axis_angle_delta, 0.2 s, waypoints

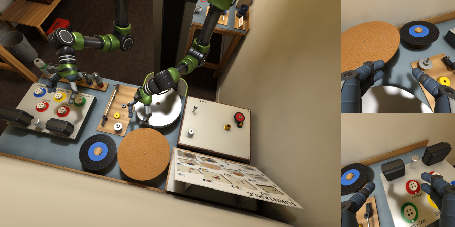R 589 -387 222, 72 -25 -64, -33 -95 0, 90, tips 0 -54 145, 12 53 146, -12 53 146. L 593 -48 146, 76 -16 -63, -35 -92 -18, 53, tips 0 36 145, 12 -34 146, -12 -35 146. Base. Camera 862 110 889, -41 0 -91, -19 98 9

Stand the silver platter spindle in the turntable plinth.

right gripper: 9.0; thumb: 0.0 0.0 0.0; index: 0.0 0.0 0.0; middle: 0.0 0.0 0.0
left position: 1.9 -6.9 -1.6; rotation: -0.01 -0.06 -1.00 6.5; gripper: 5.4; thumb: 0.0 0.0 0.0; index: 0.0 0.0 0.0; middle: 0.0 0.0 0.0
base: 0.0 0.0 0.0
